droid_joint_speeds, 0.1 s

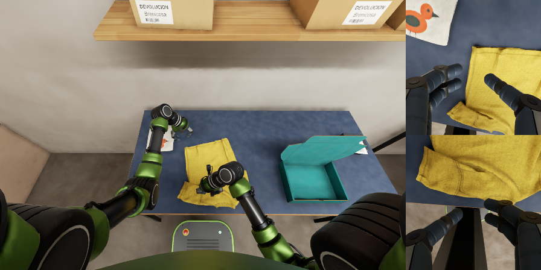R joints -28 -19 121 38 -87 111, 294 -31 173, 0 0 -100, 17 -99 0, 30, tips 0 -24 145, 12 23 147, -12 23 147. L joints -4 18 79 38 -85 108, 594 114 172, 0 0 -100, 22 -98 0, 30, tips 0 24 145, 12 -23 146, -12 -23 146. Torso joints 789. Base. Head 0 58. Camera 101 -2 980, 53 0 -85, 0 -100 0

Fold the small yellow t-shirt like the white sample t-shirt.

[0.00, -0.01, -0.03, 0.00, 0.04, -0.03, 0.76, 0.000, 0.000, 0.000, 0.000, 0.000, 0.000, 0.000, 0.000, 0.000, 0.00, -0.01, -0.02, 0.00, 0.03, -0.02, 0.76, 0.000, 0.000, 0.000, 0.000, 0.000, 0.000, 0.000, 0.000, 0.000, -0.018, 0.000, 0.000, 0.00, 0.00, 0.00]
